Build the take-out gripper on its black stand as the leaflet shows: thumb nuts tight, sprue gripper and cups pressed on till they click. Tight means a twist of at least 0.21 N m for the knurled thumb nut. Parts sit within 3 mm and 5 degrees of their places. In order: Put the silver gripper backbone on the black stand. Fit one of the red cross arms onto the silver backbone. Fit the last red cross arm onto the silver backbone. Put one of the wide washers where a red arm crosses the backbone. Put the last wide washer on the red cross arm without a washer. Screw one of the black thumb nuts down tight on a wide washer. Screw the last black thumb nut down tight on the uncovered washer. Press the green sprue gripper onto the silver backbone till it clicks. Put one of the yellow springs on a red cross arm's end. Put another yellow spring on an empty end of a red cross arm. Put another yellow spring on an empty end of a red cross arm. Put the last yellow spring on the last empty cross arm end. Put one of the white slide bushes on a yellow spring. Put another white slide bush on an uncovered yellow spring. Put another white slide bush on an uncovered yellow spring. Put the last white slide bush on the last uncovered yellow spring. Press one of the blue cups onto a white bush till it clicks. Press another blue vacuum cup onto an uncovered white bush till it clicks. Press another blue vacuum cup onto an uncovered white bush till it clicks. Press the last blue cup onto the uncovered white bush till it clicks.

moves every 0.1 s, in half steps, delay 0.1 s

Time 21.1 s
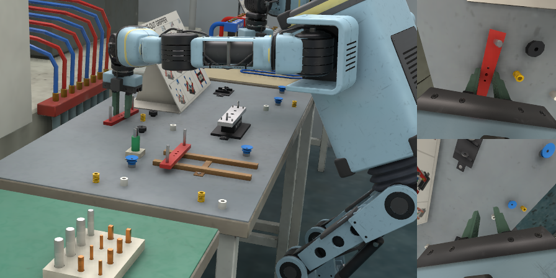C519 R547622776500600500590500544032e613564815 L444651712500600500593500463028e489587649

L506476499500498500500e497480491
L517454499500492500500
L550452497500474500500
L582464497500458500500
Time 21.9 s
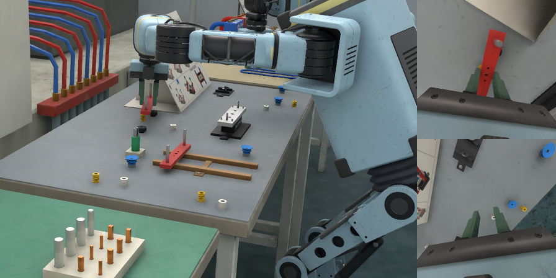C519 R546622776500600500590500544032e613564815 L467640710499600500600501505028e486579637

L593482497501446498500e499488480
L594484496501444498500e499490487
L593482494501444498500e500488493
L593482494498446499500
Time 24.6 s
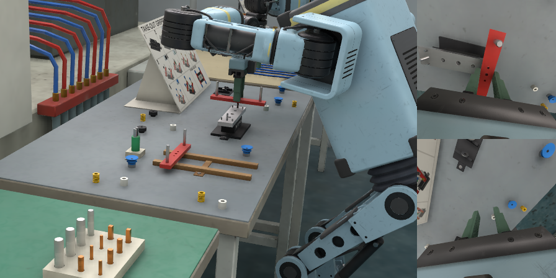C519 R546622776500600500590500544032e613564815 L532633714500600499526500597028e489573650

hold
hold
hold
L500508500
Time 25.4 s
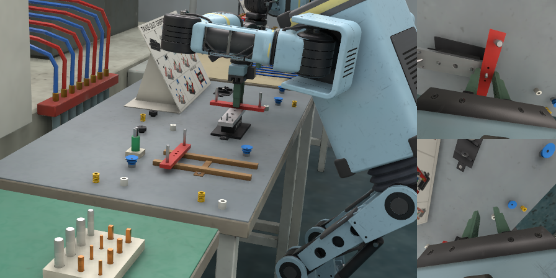C519 R546622776500600500590500544032e613564815 L532638714500600500526500597032e489576650

hold
hold
L501496498
L499476494
L493456486500504500505
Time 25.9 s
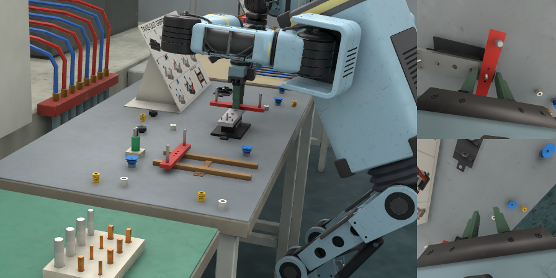C519 R546622776500600500590500544032e613564815 L532639713500600499526500597039e489576650

L476460457500522500500e489474447
L461476426500538500500e483486407
L453490408501548498500e488494389
L453498408500552500500
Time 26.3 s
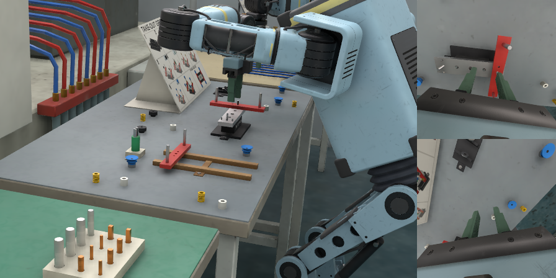C519 R547622776500600500590500544032e613564815 L527631704500600500540500591044e486572639

L453500408500552500500
L453500408498554499500
L453500408498554499500
L453502408499554502500
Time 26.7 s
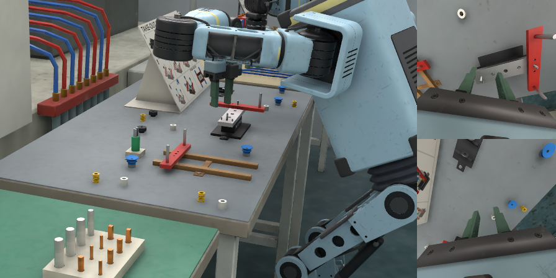C519 R547622776500600500590500544032e613563815 L517631684500600500573499569044e487573613

L453504408499554502500
L454504407500554500500
L457504406500554500500
L460506406500554500500
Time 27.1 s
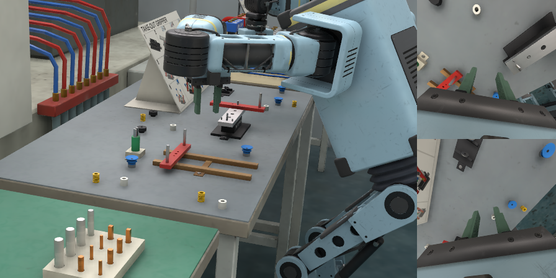C519 R546622776500600500590500544032e613563815 L506631664500600500594500535044e495576588

L458506405499554502500
L458508407499552502500
L460518408499550502500
L463526415500544500500
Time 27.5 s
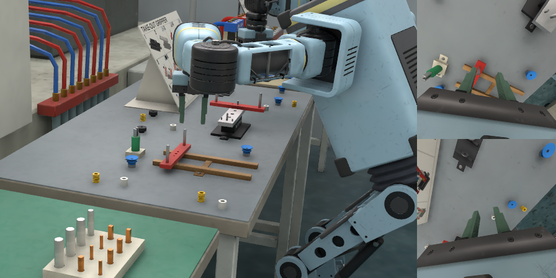C519 R546622776500600500590500544032e613563815 L497633643500600500600500496044e511578567

L469526431498530499500
L476520450499514502500
L487512472499504502500
L494504487
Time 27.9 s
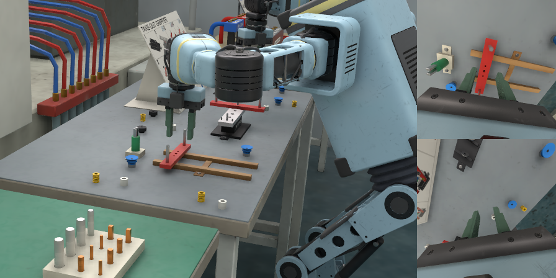C519 R546622776500600500590500544032e613563815 L491638628500600500596500474044e522579558

hold
L500500500500500500500
hold
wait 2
L498522499
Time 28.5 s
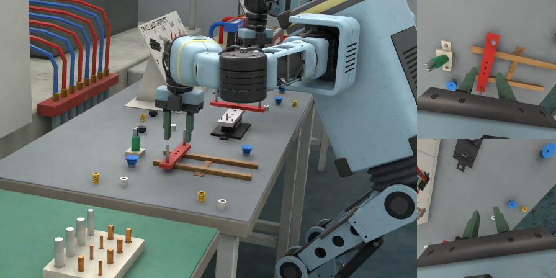C519 R546622776500600500590500544032e613563815 L490638627500600500596500473044e523579557

L498542496
L498546496500498500500
L499538497
L500524500
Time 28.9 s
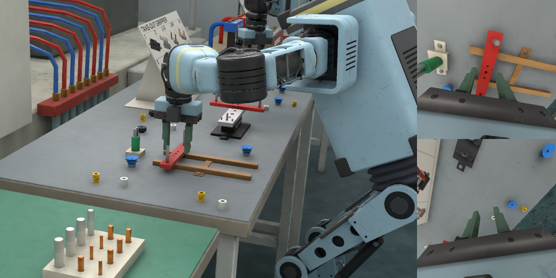C519 R546622776500600500590500544032e613563815 L489646626500600500597500474044e523580558

L500510500500500500472
L500502500
hold
hold
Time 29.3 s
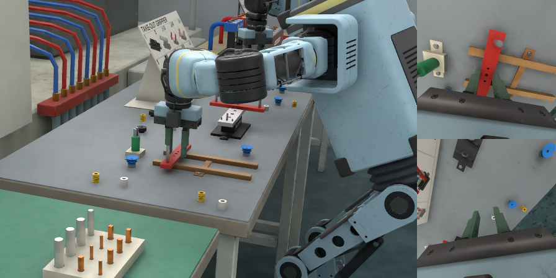C519 R546622776500600500590500544032e613563815 L489649626500600500597500474028e523580558

L500498500
L502478504500498500500
L507456512500492500500
L522452536500472500500
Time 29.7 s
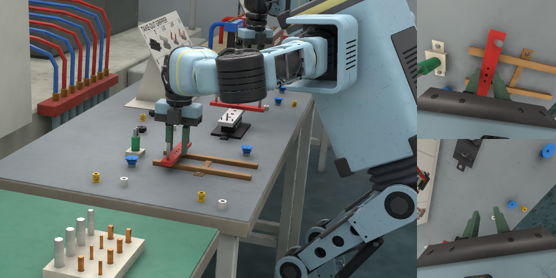C519 R546622776500600500590500544032e613563815 L490646627500600500597500475028e523580558

L537460560500452500500
L543470572500440500500
L547478574500434500500e442494548
L547482574501432498500e439488555
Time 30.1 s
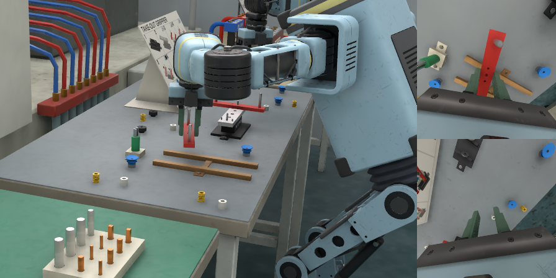C519 R546622776500600500590500544032e613563815 L499637641499600500598501518028e513579566

L545482573501432498500e438486567
L546484572498432499500
L547482574500432500500
L547482574501432498500
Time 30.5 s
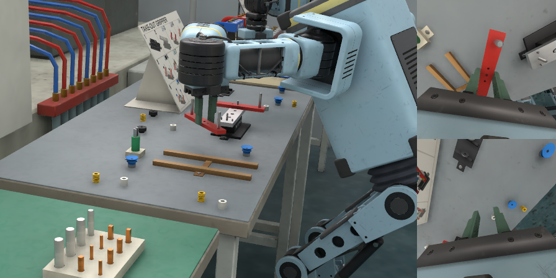C519 R546622776500600500590500544032e613564815 L509634658499600499577501564028e499577582

L545482573501432498500
L545484573500434500500
L543488569500440500500e464480597
L536496558500456500500
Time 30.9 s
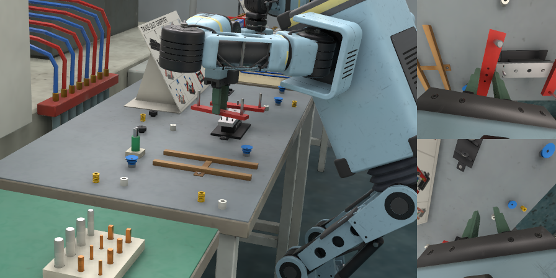C519 R546622776500600500590500544032e613564815 L518631671500600499544501590028e491575597

L526502544503474499500
L517504526501488498500
L507500512500496500500
hold
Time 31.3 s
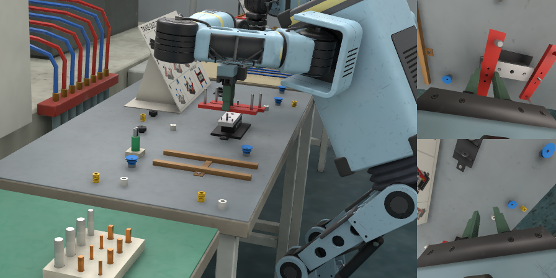C519 R546622776500600500590500544032e613563815 L523631680500600500527500596028e487573612

hold
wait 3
L500502500500498500500
L498504499500496500500
L498506499500496500500
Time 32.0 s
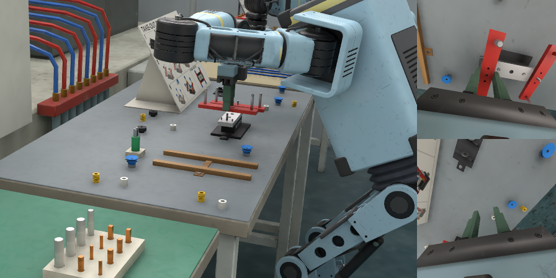C519 R546622776500600500590500544032e613563815 L523631680500600500526500596028e487573612

L500506500
L500508500
L497510501
L497508501
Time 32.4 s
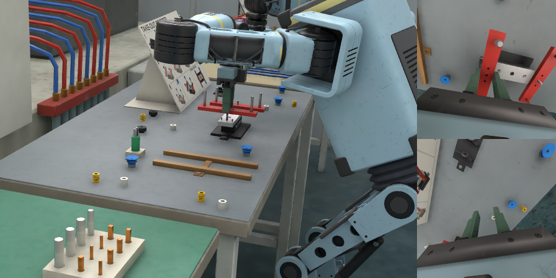C519 R546622776500600500590500544032e613563815 L522633680500600500525500597028e487574611

L500506500
hold
hold
hold
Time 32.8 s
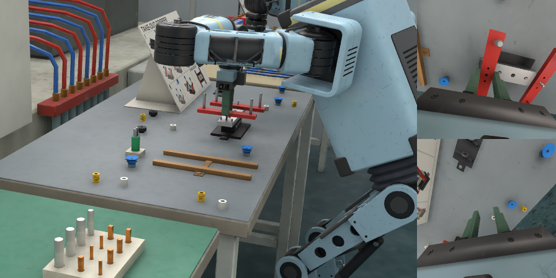C519 R546622776500600500590500544032e613563815 L522635680500600500525500597028e487575611

R492510516500510500500 L500510500
R482522534497520498500 L500520500
R474532545481530492500 L500520500
R470536552462536489500 L502514501500500500511
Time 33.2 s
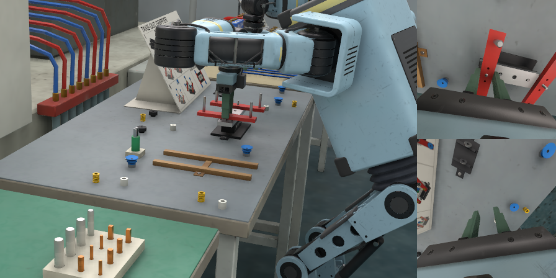C519 R543626782502600494595500532032e612566815 L522638680500600500525500597028e487577612

R466536554450540488500 L502508501
R466536554446540491500
R462536554445542497500
R460534553444542501500 L498496499
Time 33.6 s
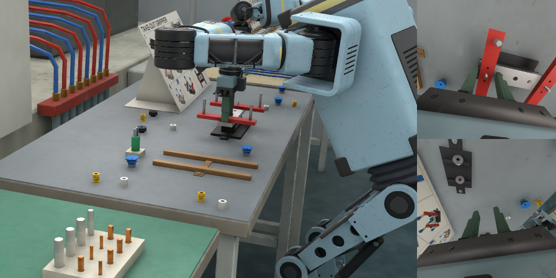C519 R536634793501589455600500502032e612577816 L522639680500600500525500597039e487578612

R459532554446540505500 L495474497500502500500
R460530553452536507500 L488454492500508500503
R467528545465526506500 L474454481500520500500
R477524535479516506500 L460464471500530500500
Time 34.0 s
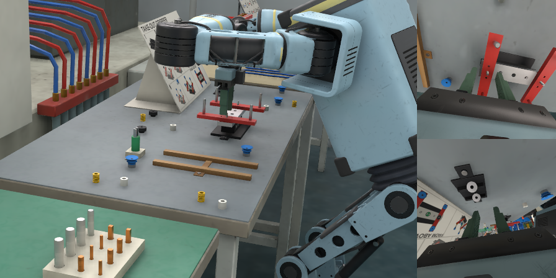C519 R529639803485569430598500478032e608587815 L521632678500600500530500596042e487575610

R485514519491508503500 L453476466500536500500
R494506508497504501500 L455484467500538500500
L455488467500540500500
R501502503 L455488467500540500500e521494451
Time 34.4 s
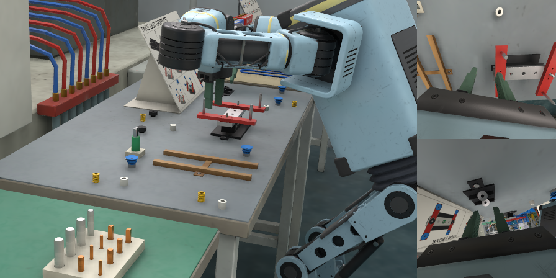C519 R526642807479564426596500473032e604592812 L511627671500600500554500584042e491573598

L455486467500538500500
L455486467500538500500
L455488467500536500500
L457488467499532502500
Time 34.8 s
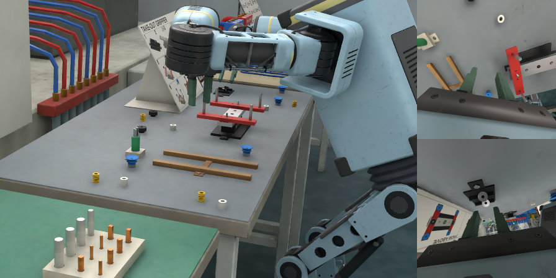C519 R526642807479564426596500473032e604592812 L501624664500600500576499565042e495573588

L463488473499524502500
L472490481500518500500
L483496489
hold
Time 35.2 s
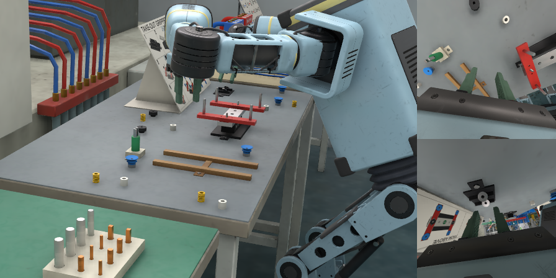C519 R526642807479564426596500473032e604592812 L494622659500600500586499552042e499573582

hold
hold
R497514491
R496528481
R497530479
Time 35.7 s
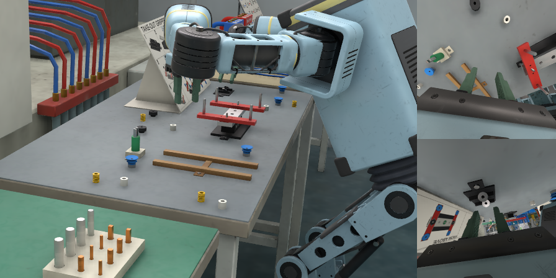C519 R526643807479564426596500473032e604592812 L494622659500600500586500552042e499574582

R497520483e504502501
R497512491
hold
R500498500
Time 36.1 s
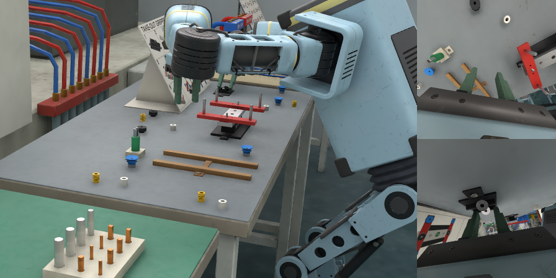C519 R525648803479564426596500473032e604594812 L494622659500600500586500552042e499574582

hold
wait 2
R498500499
R498502499
R499502497
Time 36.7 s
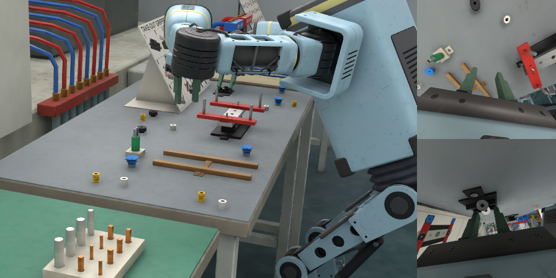C519 R525648803479564426596500473032e604594812 L494622659500600500586500552042e499574582

R499502497
R499502497
R499504497
hold
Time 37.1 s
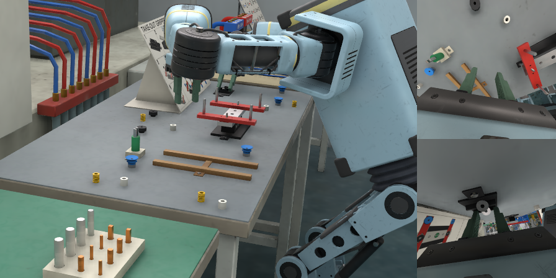C519 R525649802479564426596500473032e604594812 L494622659500600500586500552042e499574582

R499502497
R499502497
R499502497
R500500500
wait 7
R501500498502500501482
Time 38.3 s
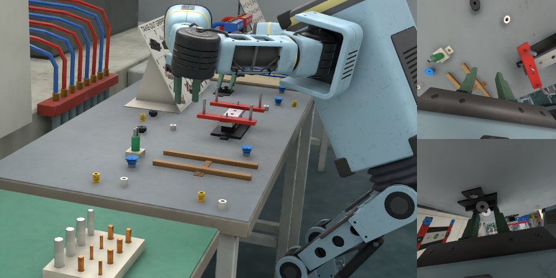C519 R525649802479564426596500473032e604594812 L494622659500600500586500552042e499574582

hold
hold
hold
R498496499
R498478499500500500493
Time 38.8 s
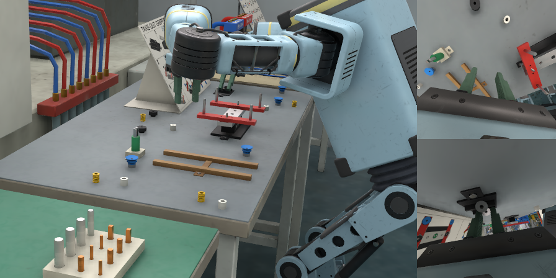C519 R525649802479565427596500473019e605594812 L494622659500600500586500552042e499574582

R499456494
R504448469508500498504
R507456440518500495500
R509470417523500494500
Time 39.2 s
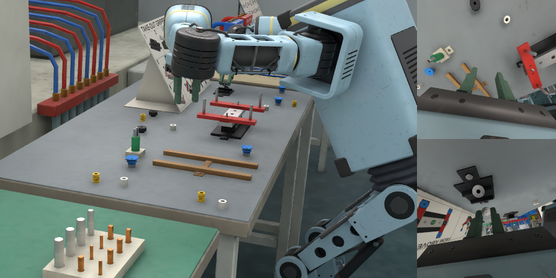C519 R525640797480568430596501473019e610587815 L494622659500600500586500552042e499574582

R509484407524500492500
R510492406527500492500
R511492404527500492500e485456497
R511490404527500492500
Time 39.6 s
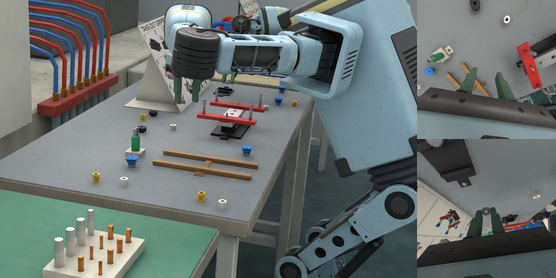C519 R527637780483580443596500472019e612582816 L494622659500600500586500552042e499574582

R510490406527500492500
R510490406527500492500
R510490406528500490500
R510490406528498490500
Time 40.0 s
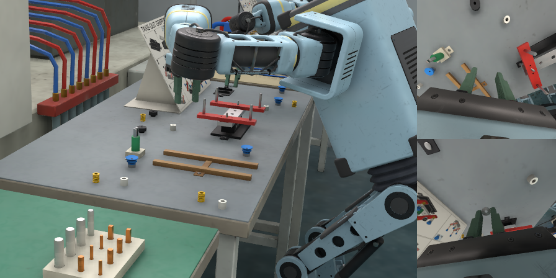C519 R529635759488591461596501472019e604572813 L494622659500600500586500552042e499574582

R510490406527500492500e420444447
R510490406527500492500e415444433
R509488407529500493500
R509490410527500492500
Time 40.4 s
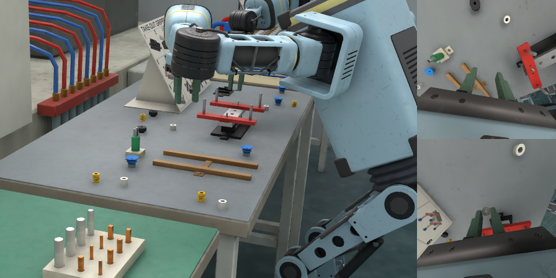C519 R531633739495598481596500473019e587561802 L494622659500600500586500552042e499574582

R509490417524500492500
R507496432517500497500
R504502450508500498500
R503504471
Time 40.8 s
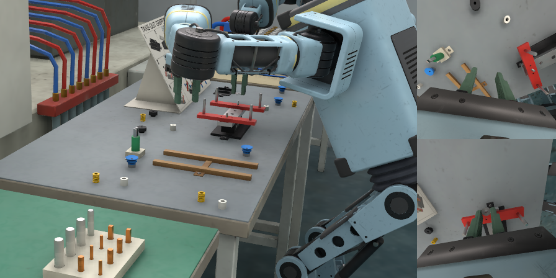C519 R532631721499600499596500473019e571554785 L494622658500600500586500552042e499574582

R502502487
hold
hold
hold
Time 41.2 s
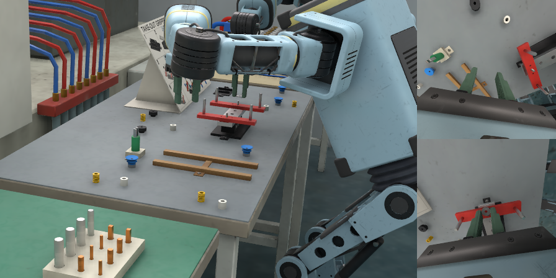C519 R533632717500600500596500473019e569554781 L494622659500600500586500552042e499574582

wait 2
R496502488
R494502477
R494504477
R495504482
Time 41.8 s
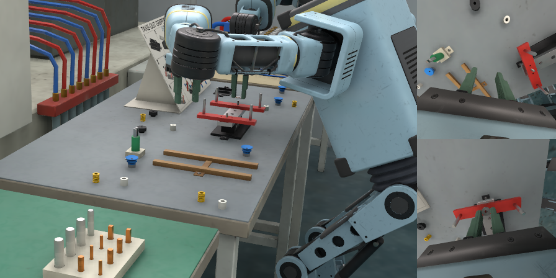C519 R532632714500600500596500473019e567554779 L494622659500600500586500552042e499574582

R497506491
R499508497
R501510503
R501510503
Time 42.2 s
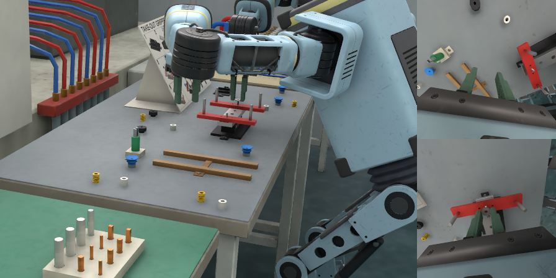C519 R531634712500600500596500473019e566555777 L494622659500600500586500552042e499574582

R501508503
R500506500
R499506497
hold
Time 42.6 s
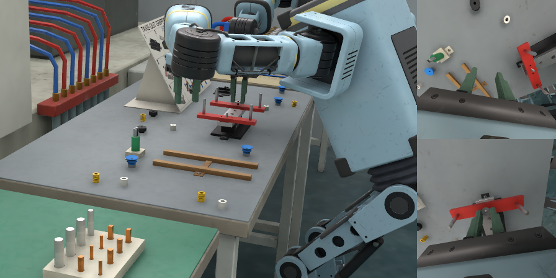C519 R531635713500600500596500473019e565556778 L494622659500600500586500552042e499574582

R498500499500500500500
hold
R498500499
R500506500
R500510500500500500512
R501508498e499496497
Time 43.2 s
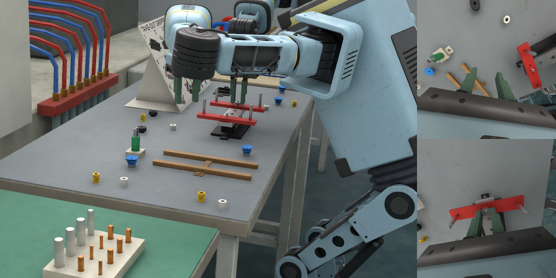C519 R531636713500600500596500473019e565556777 L494622659500600500586500552042e499574582

hold
R500500500
R501496503
R501478506
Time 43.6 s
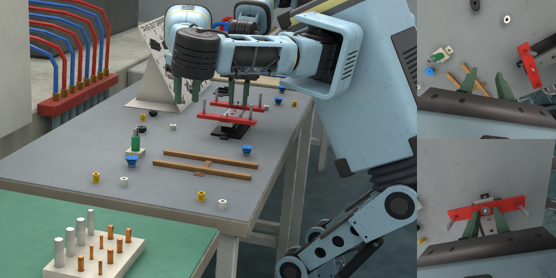C519 R532637712500600500596500473031e565556777 L494622659500600500586500552042e499574582

R504458512
R516462542500502500500
R529480575500504500500
R535498595500506500500
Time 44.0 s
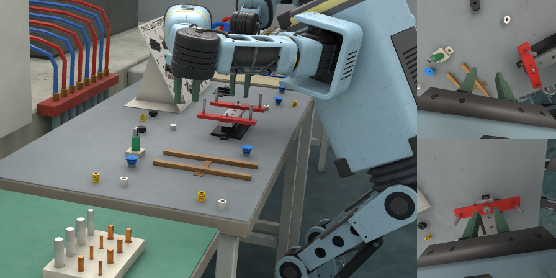C519 R534630719500600500596500472031e572552785 L494622658500600500586500552042e499574582

R535508598500506500500e568498572
R535510598500506500500
R535510598501506498500
R535510598501506498500
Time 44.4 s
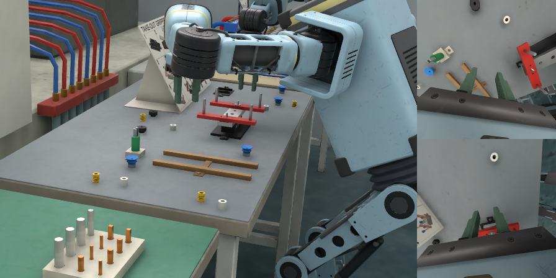C519 R541631737499600500595501468031e584552797 L494622659500600500586500552042e499574582

R535510598500506500500e584514554
R537510599500506500500e589510547
R535510598502506501500
R537510597501506498500
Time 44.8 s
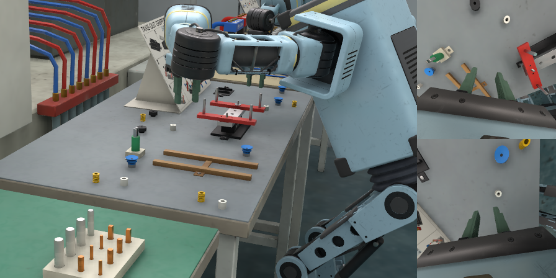C519 R549633759500600500593500464031e603556809 L494622659500600500586500552042e499574582

R535510598501508498500
R534510600
R535510598502506501500e581518516
R535510598500508500500e577516511
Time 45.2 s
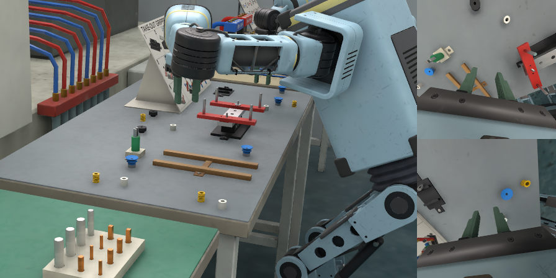C519 R557635780500600500591500460031e622561816 L494622659500600500586500552042e499574582

R535510598500508500500
R535512598501506498500
R535510598503506499500e561534502
R535510598502506501500
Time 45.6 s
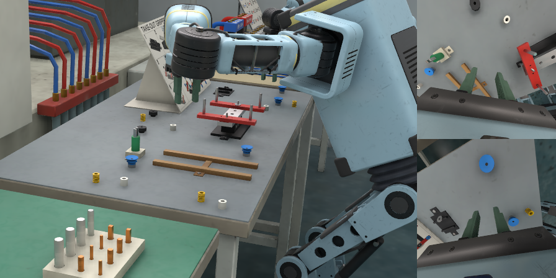C519 R566638804500600500589500454031e641568818 L494622659500600500586500552042e499574582

R535510598500506500500
R534510597501506498500
R535510598503506499500
R533510592502506501500
